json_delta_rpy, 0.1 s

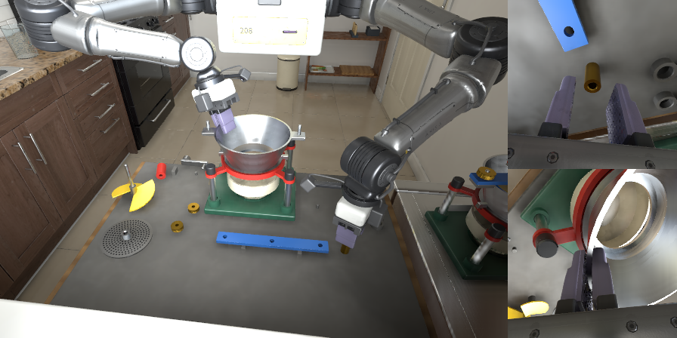R 368 -78 184, 19 33 -92, 46 80 38, 5. L 568 210 71, 0 0 -100, -86 50 0, 34. Base. Camera 1001 64 549, -79 -9 -61, -12 99 0

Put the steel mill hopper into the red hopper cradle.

{"right": {"grip": 0.19}}
